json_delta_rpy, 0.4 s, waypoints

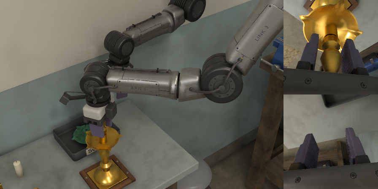R 269 -233 1008, 9 -1 -100, -10 -99 0, 48. L 419 -88 1026, 0 -1 -100, -85 -53 1, 40. Base. Camera 793 653 1769, -46 -65 -61, -81 59 -2

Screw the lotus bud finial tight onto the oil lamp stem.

{"right": {"position": {"x": -0.1, "y": -0.2, "z": 0.0}}, "left": {"position": {"x": 0.0, "y": -0.5, "z": 0.2}, "rotation": {"roll": 0.4, "pitch": -0.3, "yaw": -0.2}, "grip": 0.00}, "base": {"forward": -0.2, "left": 0.0, "turn_left": 0.0}}
